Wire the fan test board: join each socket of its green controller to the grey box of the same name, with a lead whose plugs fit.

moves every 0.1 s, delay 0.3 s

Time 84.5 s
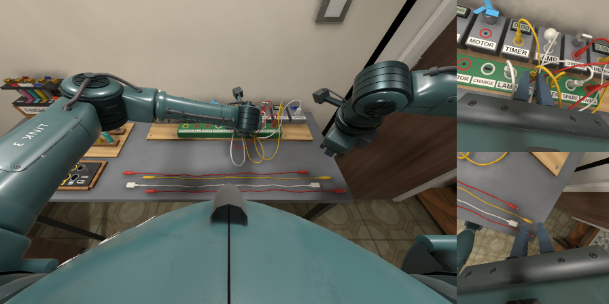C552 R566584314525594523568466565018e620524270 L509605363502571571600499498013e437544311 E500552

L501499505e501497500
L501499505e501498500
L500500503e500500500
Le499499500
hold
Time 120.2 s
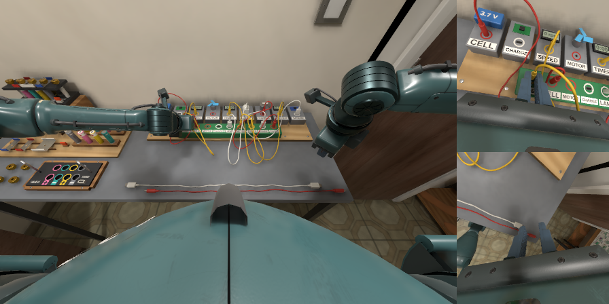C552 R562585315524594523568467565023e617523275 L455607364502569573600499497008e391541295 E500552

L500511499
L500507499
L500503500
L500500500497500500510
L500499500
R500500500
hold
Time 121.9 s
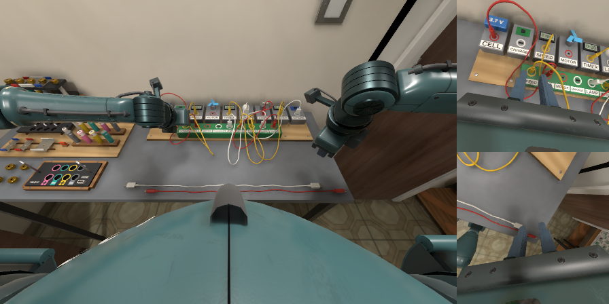C552 R562585314524594523568467565023e618523274 L455593355503573569600501494023e386532290 E500552

L485498470483517517500
L483502469483517518500e497483493
L482502469483518518500
R499502497497497498500 L483502469482517518500
R496504493494494495500 L483502470482517518500
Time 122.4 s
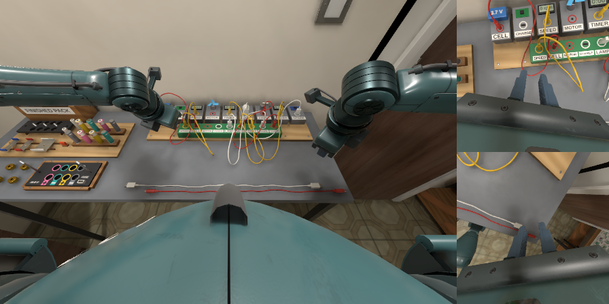C552 R562585314524594523568467565023e618523274 L449589341496588547591523465023e384522286 E500552

R494508489491491491500 L483502471483517518500
R492510486488488488500 L483502470483518518500
R492511484486487486500 L483502470483518518500
R492512485486486486500 L484503471483517518500
R494515489486486487500 L486506474483517518500e513493511
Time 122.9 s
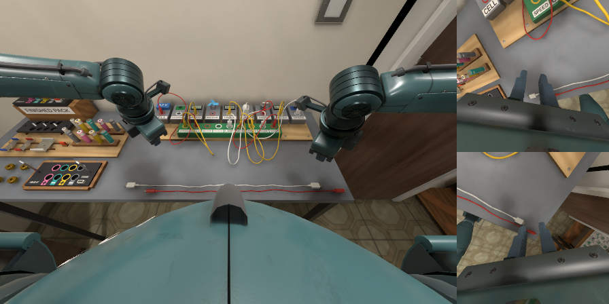C552 R560587310533593515556468577023e612522281 L440589325477595523565532431023e385517286 E500552

R496518494486486487500 L488512477483517518500e517495515
R498521497486487487500 L490519481483517518500
R498522498486487486500 L491525484483517518500
R498522498487486486500 L493528487483517517500
R498522498487486487500 L494528487484516517500
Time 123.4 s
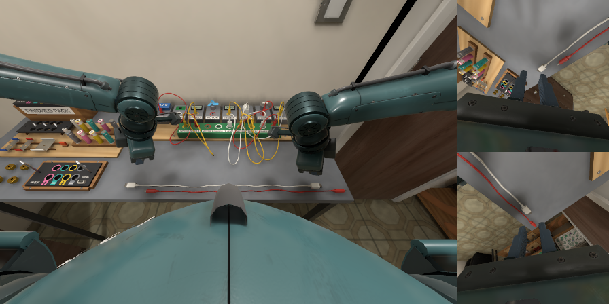C552 R557595306553585502528480594023e598524295 L432594312452587506530523407023e392516292 E500552

R498519498488488489500 L495524489486514514500
R498515499490491491500e476509512 L496518492490511511500
R499508500495495495500 L498510496494506506500
hold
R500501500
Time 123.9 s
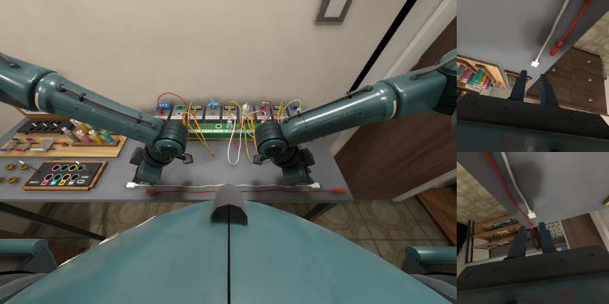C552 R556606305570572498504499600023e583531304 L429607306431572501500501400023e406524303 E500552

hold
R501501500 L499501500
R508505500 L492505500
R515511499500499500500 L485511499501499499500
R520515499 L480516499
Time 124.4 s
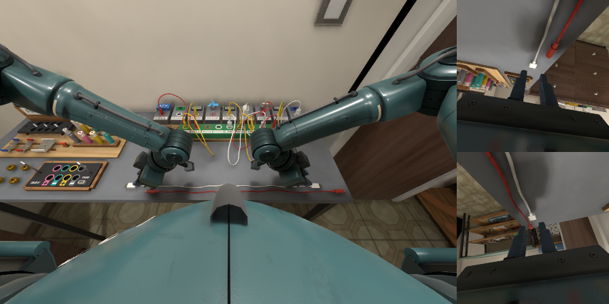C552 R556607305571571498502500600023e582532304 L429609306429571501498499400023e407525304 E500552

R521517500 L480518500
R517515500 L485516500
R509512501 L492513500
R503506503 L497509500
R501503504 L499505501
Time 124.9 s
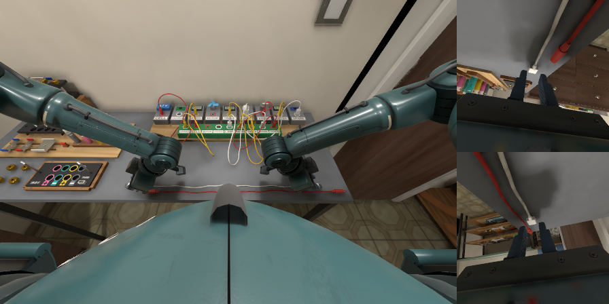C552 R565614305571571499502500600023e589535302 L420616305430571501499500400023e401529301 E500552

R500502503
R500503501
R500504500
hold
R500503500500500500476 L500501501501500500476
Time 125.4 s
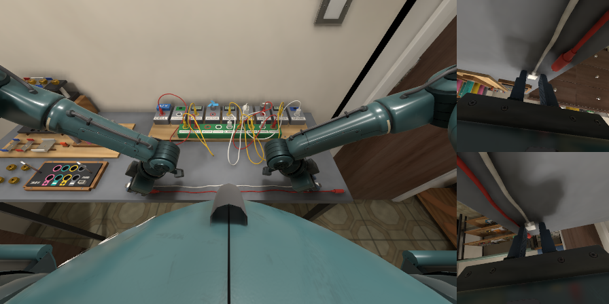C552 R566617306571571499502500600024e589536302 L419618306430571501499500400024e401530301 E500552

hold
hold
hold
hold
hold
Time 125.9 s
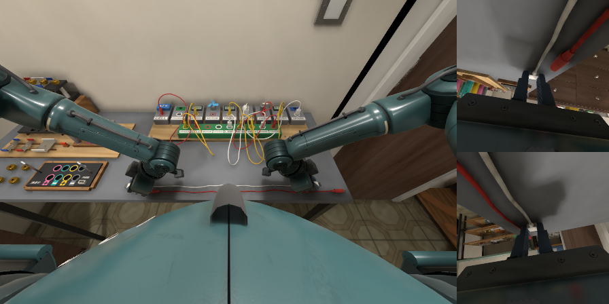C552 R566617306571570499502500600016e588536302 L419618305429571501499500400016e401530301 E500552

hold
hold
R498497500501500501500 L502497502501500499500
R495492501502501502500 L503491504502498498500
R487484505505505505500 L505480510505494494500
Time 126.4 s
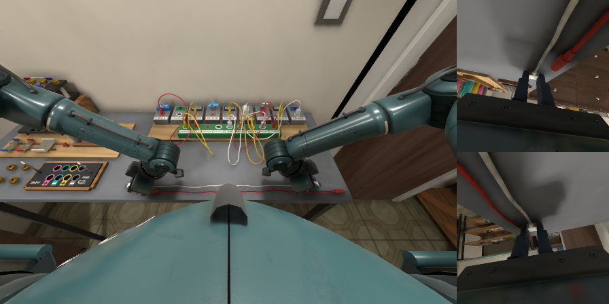C552 R566617306571570499502500600016e588536302 L419618305429571501499500400016e401530301 E500552

R478479509509510509500 L507471518509490490500
R471476513513514514500 L508466527514487486500
R468477515516516516500 L508466531516484484500e478478478
R466477515517517517500e502486497 L510468535517483483500
R466477515517517516500 L511471537517483483500
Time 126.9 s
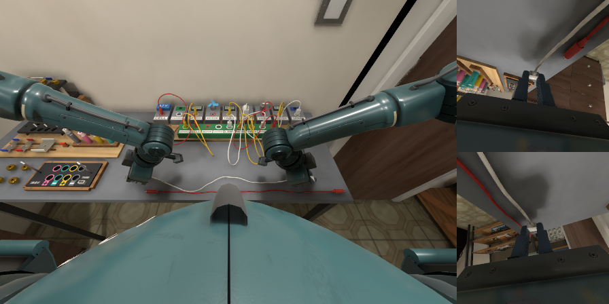C552 R558609309562579500514489598016e590532301 L422608313440580502513512402016e395523296 E500552

R466480515517517517500 L512473538517483483500
R465486514517517517500 L512474538517483482500
R464492514517516517500 L512476539517483482500
R463495514516516517500 L512478539518483483500
R462497514516517517500e490502505 L512484539518483483500e496500496
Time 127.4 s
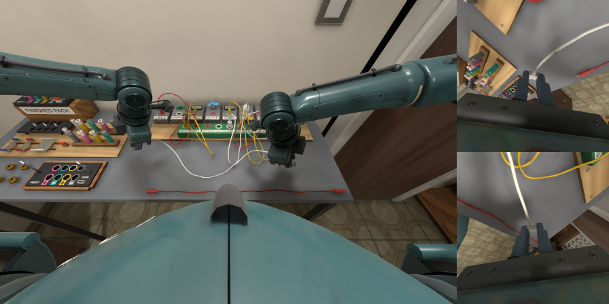C552 R540598317538592512549470582016e590526300 L428592332465593513548530418016e387517288 E500552

R463498514517517517500e488502506 L513489540517483482500e499501499
R463498513517517517500 L513493541517483482500
R463497513517516517500 L513496541518484483500
R463497513517516517500 L513498541518484483500
R463498512517517517500 L513497541517483482500
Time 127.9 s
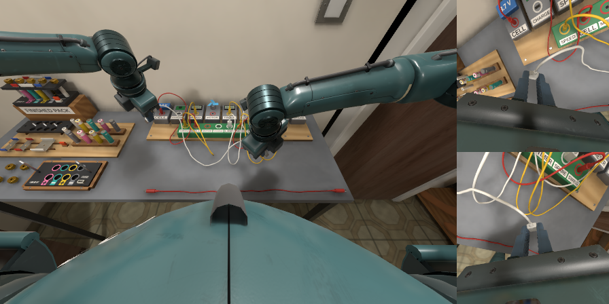C552 R521596324517593532579468552016e585528303 L435583352487593534580530448016e385518286 E500552

R463499512517517517500 L513498540517483482500
R463499511517517517500e471512509 L514499539518483483500
R464499510517516517500e469512508 L513501536517484484500e509512511
R467499510516515516500e468514506 L512505532514486486500e510512511
R475500507511512512500 L508515521510491490500e508514509
